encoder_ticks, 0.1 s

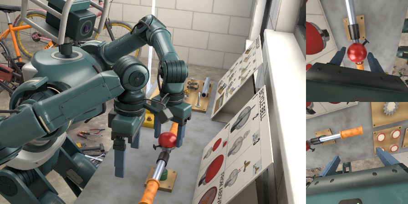R joints 144 72 -112 106 -65 113 -143, 355 -369 184, 0 0 -100, 0 -100 0, 110. L joints 130 -16 -115 64 -40 80 134, 413 -143 114, 1 0 -100, -92 39 -1, 66. Torso joints 252. Base. Camera 537 -1032 656, -18 88 -43, 97 23 6
3684,2862,769,3256,1304,3334,417,110,3523,1865,740,2777,1597,2961,3570,66,252,0,0,2048

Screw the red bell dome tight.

3685,2861,769,3256,1305,3334,417,110,3523,1865,740,2777,1597,2961,3570,45,252,0,0,2048
